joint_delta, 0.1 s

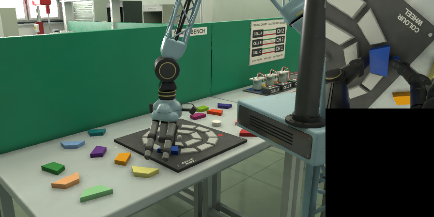R joints -34 35 15 129 -29 20 -66, 403 356 26, 1 -1 -100, -75 66 -2, 41, tips 0 -35 177, 30 125 157, 0 29 178, -30 125 157. Torso joints 581. Base. Camera -628 779 496, 89 -35 -29, -37 -93 -3

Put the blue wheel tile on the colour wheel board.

R502498502500501503499506t500495499i500501500m500505500r500501500 B500500500
